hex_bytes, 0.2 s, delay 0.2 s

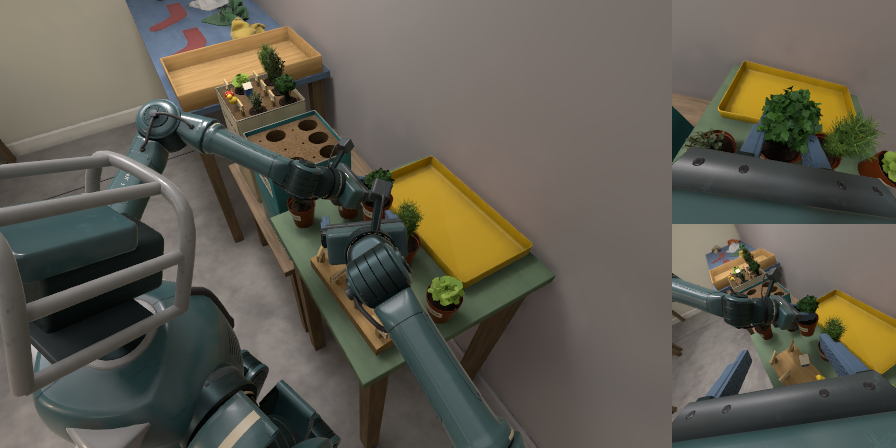R 14 480 425, -9 50 86, 100 1 9, 95. L 66 612 635, 75 54 38, 46 -2 -89, 40. Base. Camera 770, -4 75 66, 100 5 0

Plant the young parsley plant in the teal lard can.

8027F980780080080022E83F8386E9696807901A90800800800
